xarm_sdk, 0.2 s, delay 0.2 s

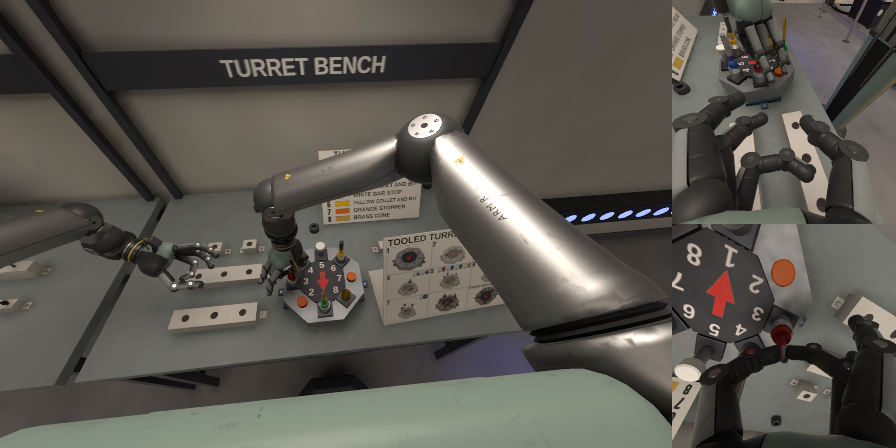R 463 106 140, -3 5 -100, -52 85 6, 2, tips 0 -11 129, 23 78 145, 0 8 130, -23 83 143. L 446 330 198, -22 -86 -46, -97 26 -1, 36, tips 0 28 145, 23 -51 147, 0 -26 146, -23 22 97. Base. Head -5 50. Camera 132 -3 751, 64 -6 -77, -9 -100 0
right.set_servo_cartesian([463.2, 106.2, 139.8, 176.5, 0.2, -148.8])
right.set_gripper_position(14)
right.move_thumb(0.0, -11.4, 128.5)
right.move_index(23.0, 77.7, 144.7)
right.move_middle(0.0, 8.3, 130.2)
right.move_ring(-23.0, 83.4, 143.4)
left.set_servo_cartesian([446.2, 329.6, 198.0, -178.5, -62.3, -106.3])
left.set_gripper_position(245)
left.move_thumb(0.0, 27.7, 144.7)
left.move_index(23.0, -51.1, 146.7)
left.move_middle(0.0, -26.5, 146.4)
left.move_ring(-23.0, 21.7, 97.4)
base.move(0.0, 0.0, 0.0)
head.move(-4.9, 50.0)

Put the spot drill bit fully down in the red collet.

right.set_servo_cartesian([463.2, 105.5, 136.9, 176.5, 0.1, -149.3])
right.set_gripper_position(23)
right.move_thumb(0.0, -12.5, 128.5)
right.move_index(23.0, 78.2, 144.6)
right.move_middle(0.0, 9.3, 130.3)
right.move_ring(-23.0, 82.9, 143.3)
left.set_servo_cartesian([446.3, 329.6, 197.9, -178.6, -62.2, -106.3])
left.set_gripper_position(244)
left.move_thumb(0.0, 27.9, 144.1)
left.move_index(23.0, -51.1, 146.6)
left.move_middle(0.0, -26.4, 146.4)
left.move_ring(-23.0, 21.7, 97.3)
head.move(-4.8, 50.0)
